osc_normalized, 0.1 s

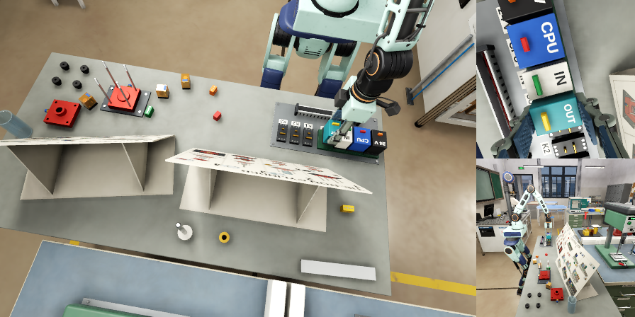R 407 61 81, 0 -1 -100, 100 1 0, 55. Base. Camera 848 -194 778, -39 -1 -92, -16 98 5

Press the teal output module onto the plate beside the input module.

[0.000, 0.000, -0.013, -0.001, -0.019, 0.000, 0.34, 0.000, 0.000, 0.000]
